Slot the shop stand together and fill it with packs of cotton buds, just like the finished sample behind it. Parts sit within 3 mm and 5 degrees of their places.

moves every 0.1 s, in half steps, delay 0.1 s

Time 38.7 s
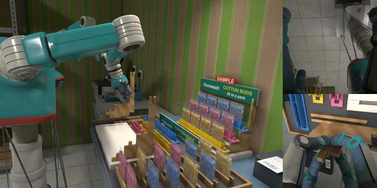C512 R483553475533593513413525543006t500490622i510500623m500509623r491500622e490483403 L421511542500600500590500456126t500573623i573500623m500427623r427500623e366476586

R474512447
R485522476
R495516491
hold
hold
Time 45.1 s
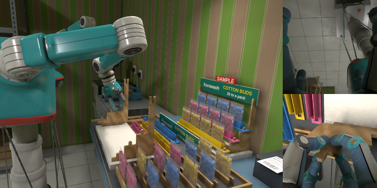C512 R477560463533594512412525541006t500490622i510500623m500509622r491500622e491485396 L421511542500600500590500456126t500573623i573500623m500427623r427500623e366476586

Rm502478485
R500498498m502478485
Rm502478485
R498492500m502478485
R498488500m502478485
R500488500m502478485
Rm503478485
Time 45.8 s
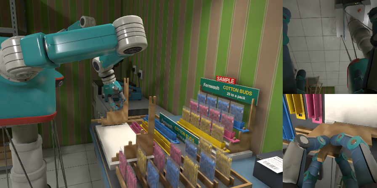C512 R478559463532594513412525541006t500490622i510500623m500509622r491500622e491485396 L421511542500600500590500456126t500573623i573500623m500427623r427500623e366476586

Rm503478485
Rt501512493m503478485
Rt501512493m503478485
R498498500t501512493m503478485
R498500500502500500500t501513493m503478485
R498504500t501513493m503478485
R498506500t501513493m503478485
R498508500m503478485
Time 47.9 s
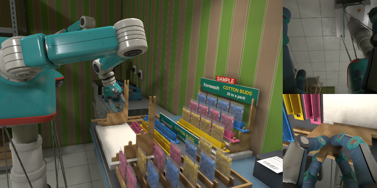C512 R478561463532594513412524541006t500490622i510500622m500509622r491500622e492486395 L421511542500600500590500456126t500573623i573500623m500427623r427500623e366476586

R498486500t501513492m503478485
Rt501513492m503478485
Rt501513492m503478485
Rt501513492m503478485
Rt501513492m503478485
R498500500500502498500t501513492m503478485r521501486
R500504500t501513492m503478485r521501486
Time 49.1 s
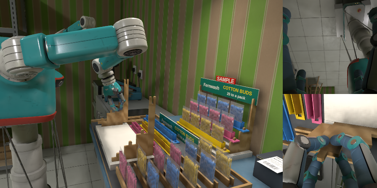C512 R478561463533593513413525542006t500490622i510500622m500509622r491500622e492487396 L421511542500600500590500456126t500573623i573500623m500427623r427500623e366476586

R498508500t501513492i476501483m503478485r521501486
R498508500t501513492i476501483m503478485r521501486
R498504500t501513492i476501483m503478485r521501486
Rt501513492i476501483m503478485r521501486
Rt501513492i476501483m503478485r521501486
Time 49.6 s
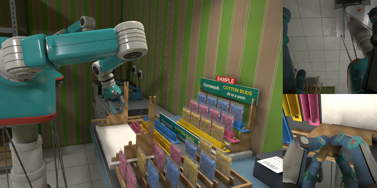C512 R477563464533593513413525542006t500490622i510500622m500509622r491500622e492489397 L421511542500600500590500456126t500573623i573500623m500427623r427500623e366476586

Rt501513492i476501483m503478485r521501486
Rt501513492i476501483m503478485r521501486
R500498500t501507496i486500492m502487493r512500494
R500502498t500501500i498500500m500499500r501500500
Rt500499500i501500500m500501500r499500500
Rt500498500i503500500m500502500r498500500
Rt500497499i503500499m500503499r497500499
R498500500t500493499i508500499m500508499r492500499
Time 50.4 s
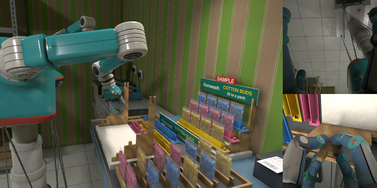C512 R478564463533593513413525542011t500487623i512500623m500512623r488500623e492489396 L421511542500600500590500456126t500573623i573500623m500427623r427500623e366476586

Rt500482500i518500499m500519499r481500499
R498496500t500479501i522500500m500522500r478500500
R500486500t500486501i516500501m500516501r484500501
R500470500
R498448498
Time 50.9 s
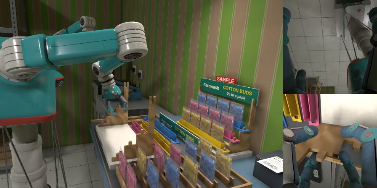C512 R478563463533593513413525542051t500467623i532500623m500532623r469500623e492489396 L421511542500600500590500456126t500573623i573500623m500427623r427500623e366476586

R498428500e490450486
R500416500
R500412500
R500414500
R500412500
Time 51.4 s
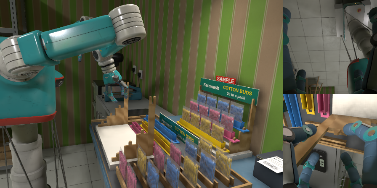C512 R478542463533593513413525542055t500466623i535500623m500534623r466500623e488475392 L421511542500600500590500456126t500573623i573500623m500427623r427500623e366476586

R505412497
R513416494
R531434482497500506500
R560468465494502511500e498500449
R578506455494502515500e504520444
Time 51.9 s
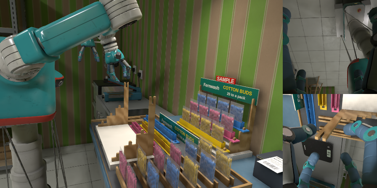C512 R481523462531594513412524541055t500466623i535500623m500534623r466500623e486468386 L421511542500600500590500456126t500573623i573500623m500427623r427500623e366476586

R578538455493500517500
R575556459493500517500
R571562460494502515500
R569562458494502515500
R569564458494500515500
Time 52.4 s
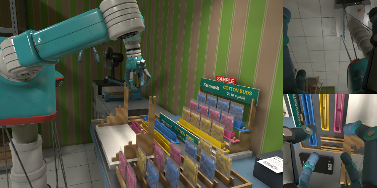C512 R503535449515599506410511541055t500466623i535500623m500534623r466500623e489479373 L421511542500600500590500456126t500573623i573500623m500427623r427500623e366476586

R564566463494500513500
R555570470494500511500
R542570476495500509500
R527570482497500506500
R516572488499500504500
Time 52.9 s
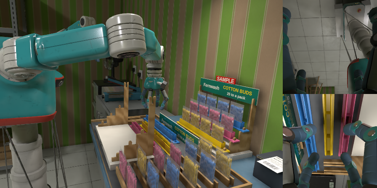C512 R518555440503600500409502541055t500466623i535500623m500534623r466500623e491491373 L421511542500600500590500456126t500573623i573500623m500427623r427500623e366476586

R507570495
R502562498
R498550500e503522507
R498534500e503512509
R498514500
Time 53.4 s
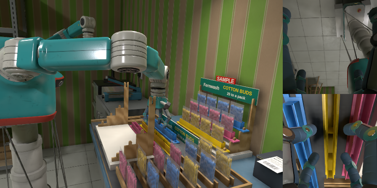C512 R520571439501600500409501541055t500466623i535500623m500534623r466500623e492498374 L421511542500600500590500456126t500573623i573500623m500427623r427500623e366476586

hold
hold
hold
R498510498t500507500i493500500m500492500r508500500
R499524496498502500500t500512500i488500500m500488500r512500500
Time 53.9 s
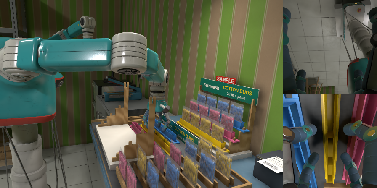C512 R520573439501600500409501541055t500466623i534500623m500534623r466500623e492498375 L421511542500600500590500456126t500573623i573500623m500427623r427500623e366476586

R499530496t500512500i488500500m500488500r512500500
R498526500500500500500t500511500i488500500m500488500r512500500
R498514500t500503499i495500498m500495498r505500498
Rt500506497i491500496m500490496r509500496
Rt500509495i486500493m500485493r514500493
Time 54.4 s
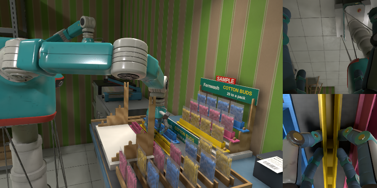C512 R520580438501600500409501542028t500479623i521500623m500521623r479500623e493502376 L421511542500600500590500456126t500573623i573500623m500427623r427500623e366476586

Rt500510495i486500493m500485493r515500493
Ri487500494r514500494
Rt500509496
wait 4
R498494500
R498488500
R500472500
R500454500
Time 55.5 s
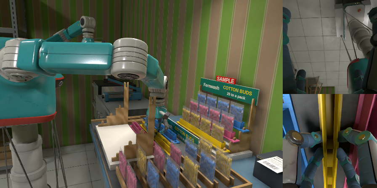C512 R520579438501600500409501542025t500481622i520500622m500520622r481500622e493502375 L421511542500600500590500456126t500573623i573500623m500427623r427500623e366476586

R498430500
R498416500
R500410498
R498408500
R500406500
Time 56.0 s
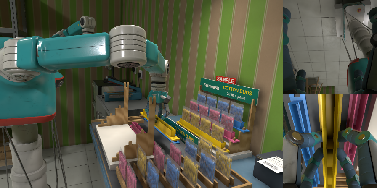C512 R520561438501600500409501542025t500481622i520500622m500520622r481500622e492493373 L421511542500600500590500456126t500573623i573500623m500427623r427500623e366476586

R498410500
R496410497
R492408497
R481408493e485454492
R466410487
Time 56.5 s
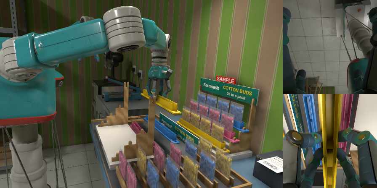C512 R519537438501600500409501542025t500481622i520500622m500520622r481500622e489483372 L421511542500600500590500456126t500573623i573500623m500427623r427500623e366476586

R446418480
R431426475
R420438470
R410454466
R404480463
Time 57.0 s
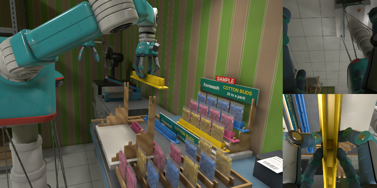C512 R502515432502600500409501542025t500481622i520500622m500520622r481500622e481471361 L421511542500600500590500456126t500573623i573500623m500427623r427500623e366476586

R402504463
R408530466
R420546470i488499495r513499494
R437560474e488510472
R454568481e494512483
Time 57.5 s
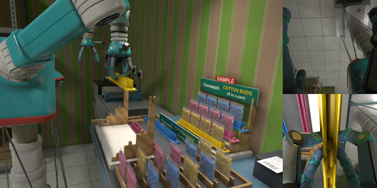C512 R480520423502600500409502542025t500481622i520500622m500520622r481500622e477471351 L421511542500600500590500456126t500573623i573500623m500427623r427500623e366476586

R471572490i488499495r513499494
R484570496i488499495r513499494
R494568499i488499495r513499494
R498568500i488499495r513499494
R498566498i488499495r513499494
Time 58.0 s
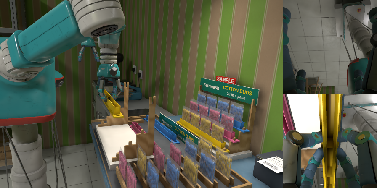C512 R473540421502600500409501542024t500481622i520500622m500519622r481500622e478477350 L421511542500600500590500456126t500573623i573500623m500427623r427500623e366476586

R498566500i488499495r513499494
R498566500502500500500i488498495r513499494
R498564500i488498495r513498494
R496556497i488498495r513498494e512526512
R498542500i488498495r513498494
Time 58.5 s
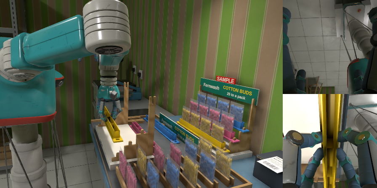C512 R473561421501600500409501542024t500481622i520500622m500519622r481500622e483488353 L421511542500600500590500456126t500573623i573500623m500427623r427500623e366476586

R498522500i488498495r513498494
Ri488498495r513498494
Ri488498495r513498494
Ri488498495r513498494
Ri488498495r513498494
Ri488498495r513498494
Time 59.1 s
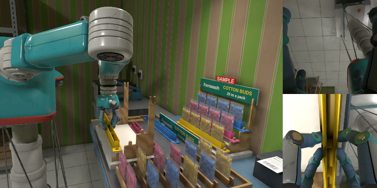C512 R473566421502600500409501542024t500481622i520500622m500519622r481500622e484489353 L421511542500600500590500456126t500573623i573500623m500427623r427500623e366476586

R500500500i488498495r513498494
R500504500498498500500i488498495r513498494
R500508500i488498495r513498494
R500508500i488498495r513498494
R500506500i488498495r513498494
R498504500i488498495r513498494
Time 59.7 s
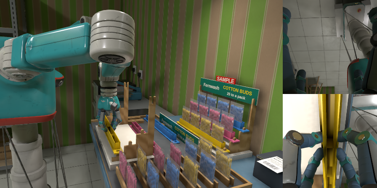C512 R473568421502600499409502541024t500481622i520500622m500519622r481500622e485490354 L421511542500600500590500456126t500573623i573500623m500427623r427500623e366476586

R498506500i488498495r513498494
R498506500i488498495r513498494
R498506500i488498495r513498494
R498506500i488498495r513498494
R500504500i488498495r513498494
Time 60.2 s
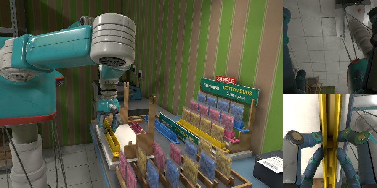C512 R473571421502600499409502541024t500481622i520500622m500519622r481500622e485492355 L421511542500600500590500456126t500573623i573500623m500427623r427500623e366476586

R500502500i488498495r513498494
Ri488498495r513498494
Ri488498495r513498494
Ri488498495r513498494
Rt500506497i491498496m500490495r510498495
R498498500t500502499i497499499m500496499r504499499
R498500500t500499500i501500500m500501500r499500500
Rt500498500i502500500m500502500r498500500
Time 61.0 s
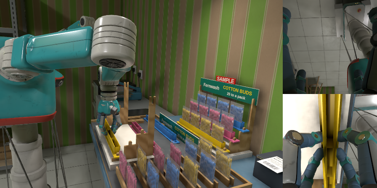C512 R473572421502600499409502541026t500480622i520500622m500520622r480500622e486493355 L421511542500600500590500456126t500573623i573500623m500427623r427500623e366476586

Rt500497500i503500500m500503500r497500500
R498498498t500496500i504500500m500504500r496500500
Rt500487500i513500500m500513500r487500500
Rt500488501i512500501r487500501
R498492500t500492501i508500501r491500501
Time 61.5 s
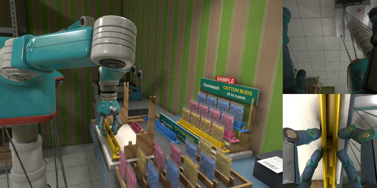C512 R473572421502600499409502541049t500468622i531500623m500531623r469500623e486493355 L421511542500600500590500456126t500573623i573500623m500427623r427500623e366476586

R498476500m500504501
R502456500i501500500r499500500
R508434503i501500500
R519424507
R548454519e497474506
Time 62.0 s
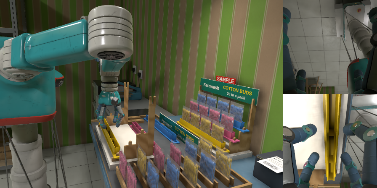C512 R474561422502600500409502541055t500466623i534500623m500535623r466500623e484488353 L421511542500600500590500456126t500573623i573500623m500427623r427500623e366476586

R574492531
R586526535
R586546535
R584556535
R578552532
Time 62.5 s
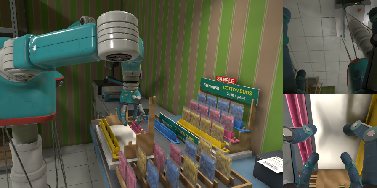C512 R495564430501600499409501541055t500466623i534500623m500535623r466500623e487489360 L421511542500600500590500456126t500573623i573500623m500427623r427500623e366476586

R563542526
R542526516
R521512507502502498500
hold
hold
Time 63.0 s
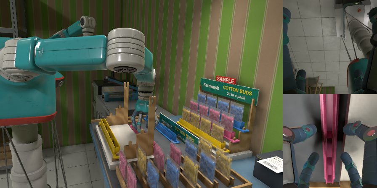C512 R508573435501600500409501542055t500466623i534500623m500535623r466500623e491497368 L421511542500600500590500456126t500573623i573500623m500427623r427500623e366476586

hold
hold
R498510500t500504500i496500500m500495500r504500500e502500510
R498526500500498500500t500512500i488500500m500487500r512500500
R500530500t500512500i488500500m500487500r512500500
R498526500t500512500i488500500m500487500r513500500
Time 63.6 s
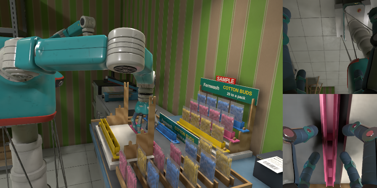C512 R508576435501600500409501541046t500470623i531500623m500530624r469500623e491497369 L421511542500600500590500456126t500573623i573500623m500427623r427500623e366476586

R498514500t500502499i496500499m500495498r504500499
Rt500506498i491500497m500491496r509500497
Rt500509495i486500493m500486493r513500493
Rt500511495i485500493m500484493r515500493
hold
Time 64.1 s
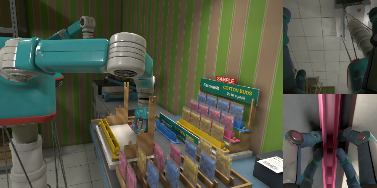C512 R507580435501600500409501541026t500480622i520500622m500520622r480500623e492499370 L421511542500600500590500456126t500573623i573500623m500427623r427500623e366476586

hold
Rm500486494
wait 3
R500494500
R500488498
R498472498
R498456500
R500434500
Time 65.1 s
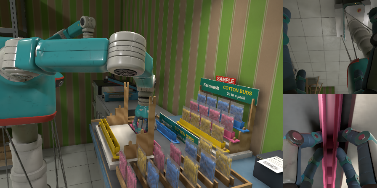C512 R508577435501600500409501541025t500481622i520500622m500519622r480500622e491498369 L421511542500600500590500456126t500573623i573500623m500427623r427500623e366476586

R498418500
R498410500
R500410498
R500410500498500500500
R500410500
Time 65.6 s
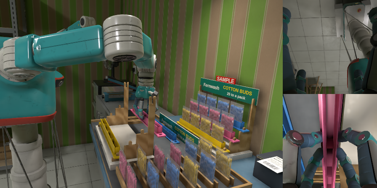C512 R508557435501600500409501541025t500481622i520500622m500519622r480500622e489489366 L421511542500600500590500456126t500573623i573500623m500427623r427500623e366476586

R500410500
R500412498
R500410498e488460502
R498410500
R488410496
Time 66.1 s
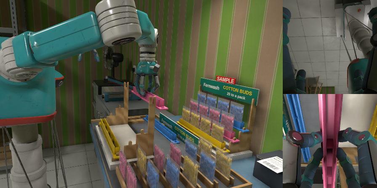C512 R508533435501600500409501541025t500481622i520500622m500519622r480500622e486479366 L421511542500600500590500456126t500573623i573500623m500427623r427500623e366476586

R475416490
R451440478500502500500
R426472471
R416508465
R420538466
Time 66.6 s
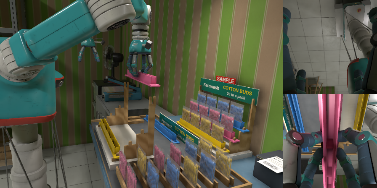C512 R497516431501600500409501541025t500481622i520500622m500519622r480500622e481471361 L421511542500600500590500456126t500573623i573500623m500427623r427500623e366476586

R437558472
R456566481e495514477
R473570488e502516488
R485570494
R494568497
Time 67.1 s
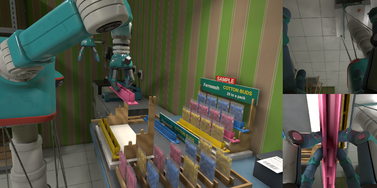C512 R483532425501600500409501542025t500481622i520500622m500519622r480500622e479475353 L421511542500600500590500456126t500573623i573500623m500427623r427500623e366476586

R498566500
R498566500
R498564500i487499494r514499494
R498554500i487499494r514499494
R498542500i487499494r514499494
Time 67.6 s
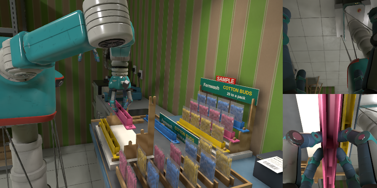C512 R483551425501600499409501542025t500481622i520500622m500519622r480500622e483483354 L421511542500600500590500456126t500573623i573500623m500427623r427500623e366476586

R498522500i487499494r513499494
Ri487499494r513499494
Ri487499494r513499494
Ri487498494r514498494
R498498498i487498494r514498494
R498502498502498500500i487498494r513498494
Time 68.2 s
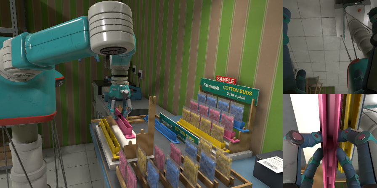C512 R482557425501600499409501542025t500481622i520500622m500519622r481500622e484486355 L421511542500600500590500456126t500573623i573500623m500427623r427500623e366476586

R496506499i487498494r513498494
R496506499502498500500i487498494r514498494
R498506500502498500500i487498494r514498494
R500506500i487498494r514498494
R498506500i487498494r514498494
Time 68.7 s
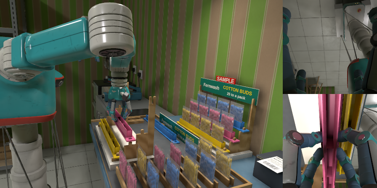C512 R482559425501600501408500540025t500481622i520500622m500519622r481500622e484487354 L421511542500600500590500456126t500573623i573500623m500427623r427500623e366476586

R498506500i487498494r514498494
R498506500i487498494r514498494
R500506500i487498494r514498494
R498506500i487498494r514498493e501498504
R498504500i487498494r514498493
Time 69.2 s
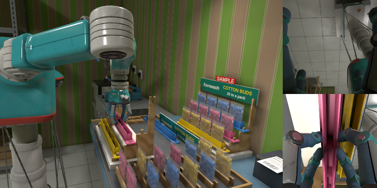C512 R482562425501600501408501540025t500481622i520500622m500519622r481500622e485488355 L421511542500600500590500456126t500573623i573500623m500427623r427500623e366476586

R498500500i487498494r514498493
Ri487498494r513498494
Ri487498494r513498494
Ri487498494r513498494
R498498500t500507497i490498496m500489495r510498495
R500500500t500502499i496499499m500496499r504499499
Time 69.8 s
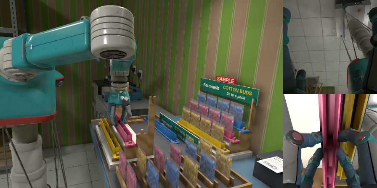C512 R482563425501600501408501540025t500481622i520500622m500519622r481500622e485488355 L421511542500600500590500456126t500573623i573500623m500427623r427500623e366476586

R500502500t500499500i501500500m500501500r499500500
R500502498t500498500i502500500m500502500r498500500
Rt500497500i503500500m500503500r497500500
Rt500496500i504500500m500504500r496500500
R498498500t500486500i514500500m500514500r486500500
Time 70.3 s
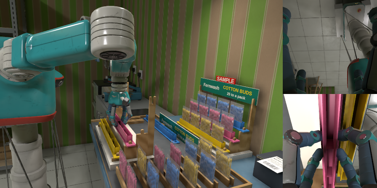C512 R482564425501600501408501540030t500478622i522500622m500522623r478500623e485488355 L421511542500600500590500456126t500573623i573500623m500427623r427500623e366476586

Ri512500500
R498492500t500491500
R500478500t500497500r496500500
R500460500t500499501i502500501
R499440504
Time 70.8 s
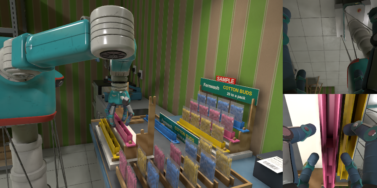C512 R482562425501600501408501540057t500465622i535500623m500535623r465500623e485487355 L421511542500600500590500456126t500573623i573500623m500427623r427500623e366476586

R502428512500500498500
R506438539501500494500
R514456567503500492500
R528486581503500490500e525490575
R540512581504500488500e525502575
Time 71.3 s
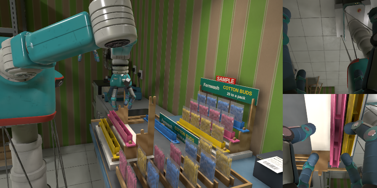C512 R484547433504600502408503540058t500464623i536500623m500536623r465500623e485481361 L421511542500600500590500456126t500573623i573500623m500427623r427500623e366476586

R553530567504500488500e523522562
R563544552504500488500e519532545
R568550543506500489500
R569550541506500489500
R570550543504498488500
